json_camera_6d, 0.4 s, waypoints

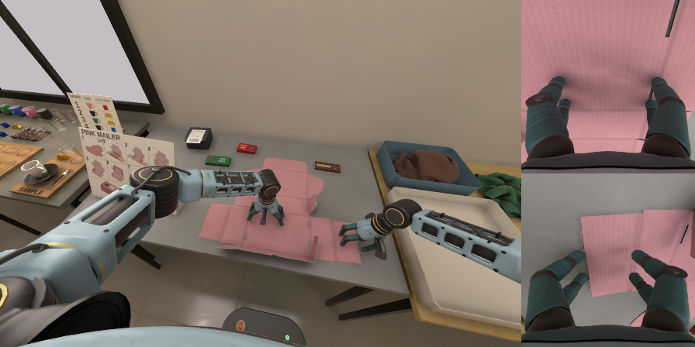R 331 242 651, -21 62 76, -96 -26 -5, 64, tips 19 -40 131, 19 39 131, -19 40 131, -19 -40 131. L 22 175 738, 0 66 75, -98 -13 12, 112, tips 19 66 131, 19 -66 131, -19 -66 131, -19 66 131. Base. Camera 1483, 0 -66 -75
{"right": {"position": [0.331, 0.242, 0.651], "rotation": [-0.168, 0.741, -0.650, -0.964, -0.262, -0.049], "gripper": 0.064, "thumb": [0.019, -0.040, 0.131], "index": [0.019, 0.039, 0.131], "middle": [-0.019, 0.040, 0.131], "ring": [-0.019, -0.040, 0.131]}, "left": {"position": [0.022, 0.175, 0.738], "rotation": [-0.175, 0.741, -0.648, -0.984, -0.132, 0.115], "gripper": 0.112, "thumb": [0.019, 0.066, 0.131], "index": [0.019, -0.066, 0.131], "middle": [-0.019, -0.066, 0.131], "ring": [-0.019, 0.066, 0.131]}, "base": [0.000, 0.000, 0.000]}

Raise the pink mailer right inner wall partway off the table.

{"right": {"position": [0.327, 0.247, 0.660], "rotation": [-0.169, 0.740, -0.651, -0.964, -0.263, -0.048], "gripper": 0.064, "thumb": [0.019, -0.040, 0.131], "index": [0.019, 0.040, 0.131], "middle": [-0.019, 0.040, 0.131], "ring": [-0.019, -0.040, 0.131]}, "left": {"position": [0.021, 0.184, 0.745], "rotation": [-0.178, 0.737, -0.652, -0.984, -0.132, 0.119], "gripper": 0.101, "thumb": [0.019, 0.060, 0.133], "index": [0.019, -0.061, 0.133], "middle": [-0.019, -0.064, 0.131], "ring": [-0.019, 0.059, 0.133]}, "base": [0.000, 0.000, 0.000]}
